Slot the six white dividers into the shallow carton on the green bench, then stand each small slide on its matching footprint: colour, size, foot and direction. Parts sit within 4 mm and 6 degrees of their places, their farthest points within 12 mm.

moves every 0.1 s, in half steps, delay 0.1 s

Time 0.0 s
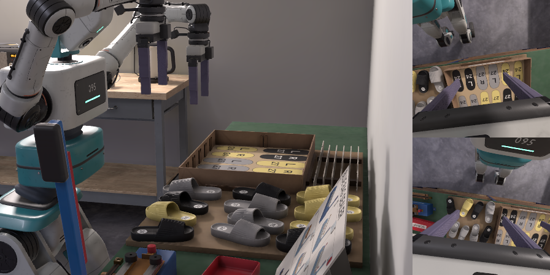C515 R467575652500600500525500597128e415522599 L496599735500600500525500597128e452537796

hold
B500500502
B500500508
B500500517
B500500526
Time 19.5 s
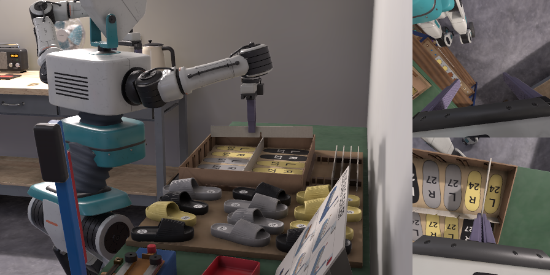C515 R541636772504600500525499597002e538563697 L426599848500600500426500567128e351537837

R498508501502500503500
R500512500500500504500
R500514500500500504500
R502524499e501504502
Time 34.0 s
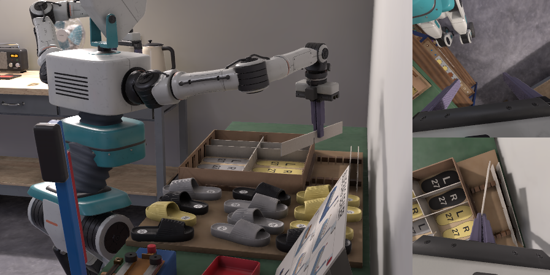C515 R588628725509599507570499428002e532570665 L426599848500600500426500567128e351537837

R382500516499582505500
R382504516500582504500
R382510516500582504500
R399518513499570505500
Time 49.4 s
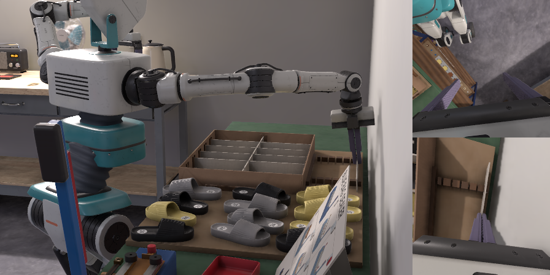C515 R621648719516598508596486475002e539577687 L426599848500600500426500567128e351537837

R479396503498498497500
R457428493499484503500
R428454484499466505500
R401474477500452507500
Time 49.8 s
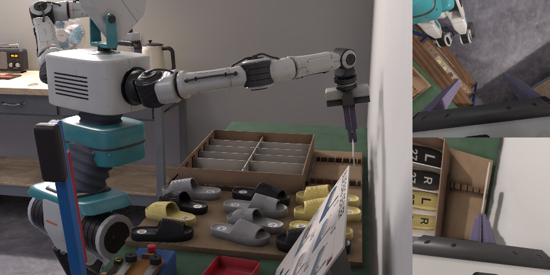C515 R615629719517598508597485480002e537570679 L426599848500600500426500567128e351537837

R381488475500444507500
R374498472498442508500
R373502470498442508500
R372502471496440509500
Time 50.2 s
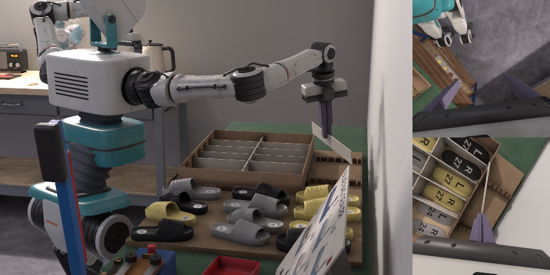C515 R592626714510599512598487518002e529575658 L426599848500600500426500567128e351537837

R372502471496440509500
R373500470495440507500
R375500469495440507500e463546464
R375500469495440507500
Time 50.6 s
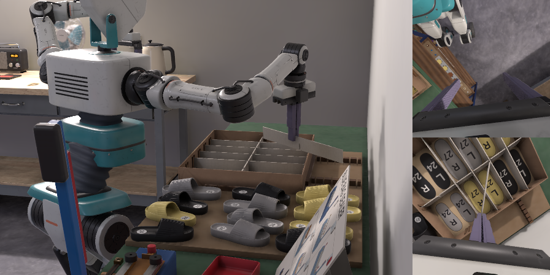C515 R565626708501599512581492558002e519585645 L426599848500600500426500567128e351537837

R373502470494440506500e460532468
R374506467491442505500e455512464
R380512469492444507500e448496459
R404522475494454506500e450490462
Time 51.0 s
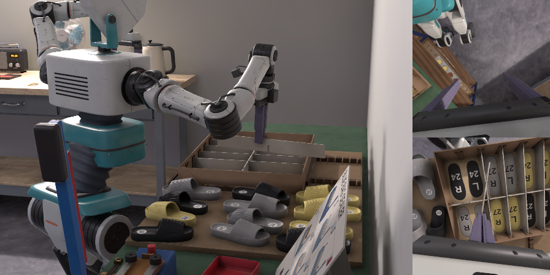C515 R538626701496600506548496587002e510593637 L426599848500600500426500567128e351537837

R434528483498468504500e458492471
R464520491498482504500e475494482
R487506498499494503500e491494493
hold
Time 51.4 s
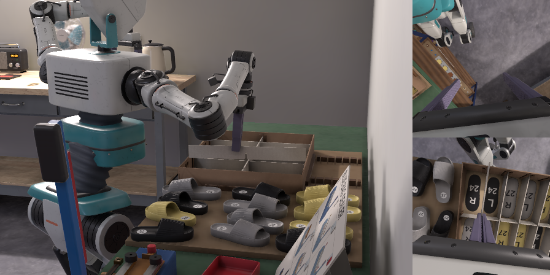C515 R523631697493600502525500597002e501591631 L425599848500600500426500567128e351536837

hold
R499508498
R497518499
R494516501500498500500e491492493
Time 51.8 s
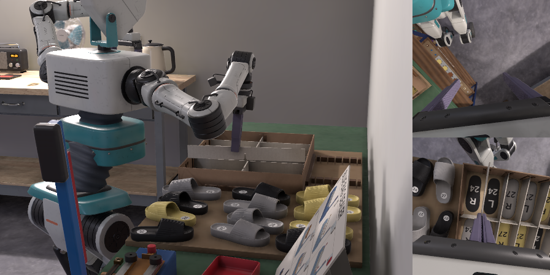C515 R523631697492600502525500597002e501591631 L426599848500600500426500567128e351536837

R491510501e493488495
R494506501501500502500e493490495
R498506501e497492499
R500510500500500504500e499488498
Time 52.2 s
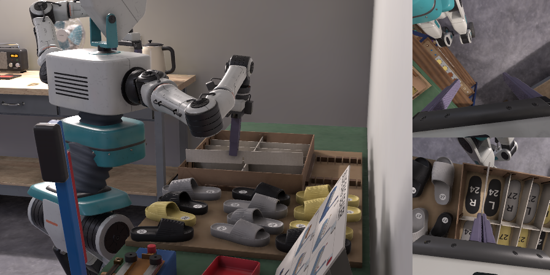C515 R521634697492600502524500597002e499589629 L426599848500600500426500567128e351536837

R500514500500500504500e496488498
R502524499502500503500
R503536498
R502544499
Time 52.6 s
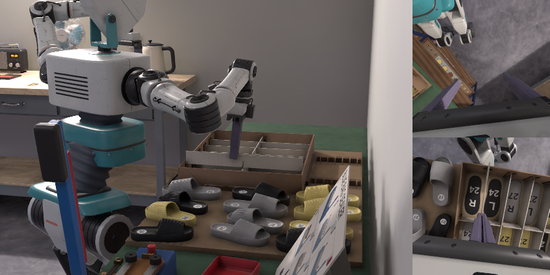C515 R521638697489599503524500597002e498587629 L426599848500600500426500567128e351536837

R500546500
R500540500
R500530500
R502516499
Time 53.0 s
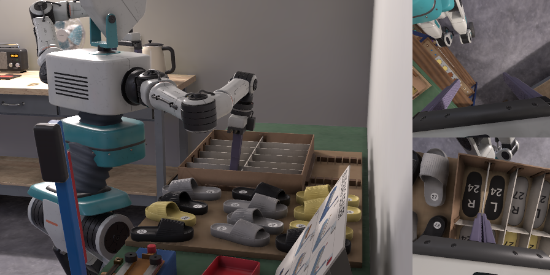C515 R522647697489599503524500597002e496586628 L425599848500600500426500567128e351537837

hold
hold
R500506500499500503513
R500502500
